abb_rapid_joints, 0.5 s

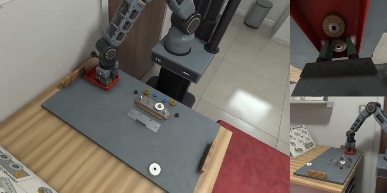R joints 22 36 108 0 36 -112, 469 -168 37, 0 0 -100, -100 1 0, 41. Torso joints 461. Camera 948 244 726, -57 -25 -78, -52 84 12
MoveAbsJ [22.3,36.2,107.8,-0.2,35.7,-111.8], vmax, fine, tool0;
g_MoveTo 40.7;
Set_torso [460.7];

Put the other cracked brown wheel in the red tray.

MoveAbsJ [22.3,36.6,107.7,-0.2,35.5,-111.8], vmax, fine, tool0;
g_MoveTo 55.8;
